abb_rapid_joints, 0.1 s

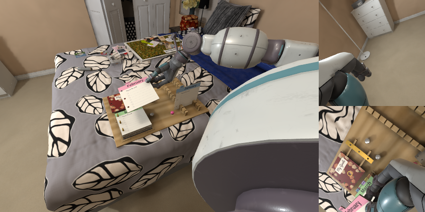R joints -42 67 69 116 111 -58 115, 524 -535 902, 56 79 -24, 0 -29 -96, 0, tips 22 48 153, 34 66 154, 9 67 154. L joints 91 44 -23 104 49 -104 27, 788 338 1074, 0 0 -100, -100 0 0, 119, tips 22 14 152, 30 -130 154, 6 -130 154. Torso joints 347. Base. Head -60 45. Camera 202 -70 1299, 35 -61 -71, -87 -50 0
T_ROB_R: MoveAbsJ [-42.2,67.0,69.0,116.3,111.5,-57.6,114.7], vmax, fine, tool0;
T_ROB_R: g_MoveTo 0.0;
T_ROB_R: Set_thumb [21.7,48.3,152.6];
T_ROB_R: Set_index [34.0,66.4,154.1];
T_ROB_R: Set_middle [9.4,66.6,153.9];
T_ROB_L: MoveAbsJ [90.9,44.2,-23.2,104.5,49.5,-103.8,27.4], vmax, fine, tool0;
T_ROB_L: g_MoveTo 119.0;
T_ROB_L: Set_thumb [21.5,13.7,151.9];
T_ROB_L: Set_index [29.9,-129.6,153.6];
T_ROB_L: Set_middle [5.8,-130.1,154.5];
Set_torso [346.7];
Set_base [0.0,0.0,0.0];
Set_head [-60.1,44.9];

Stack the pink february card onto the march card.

T_ROB_R: MoveAbsJ [-43.8,72.8,63.1,114.3,112.9,-54.1,118.3], vmax, fine, tool0;
T_ROB_R: Set_thumb [23.5,64.1,147.1];
T_ROB_R: Set_index [32.2,58.8,151.2];
T_ROB_R: Set_middle [8.5,59.1,150.5];
T_ROB_L: MoveAbsJ [91.1,44.2,-23.1,104.5,49.6,-103.9,27.4], vmax, fine, tool0;
Set_torso [345.2];
Set_base [-0.2,-0.1,0.0];
Set_head [-59.9,45.0];
